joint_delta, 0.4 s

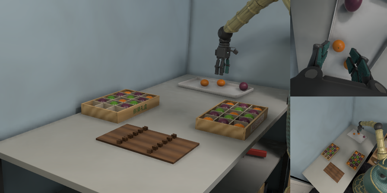R joints 140 38 -22 76 -14 -53 -24, 687 -783 877, 0 0 -100, 16 99 0, 61. Torso joints 542. Base. Camera 51 1333 1321, 46 -84 -28, -87 -49 3

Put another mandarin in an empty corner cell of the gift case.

R481506507502501518500500 B500500500
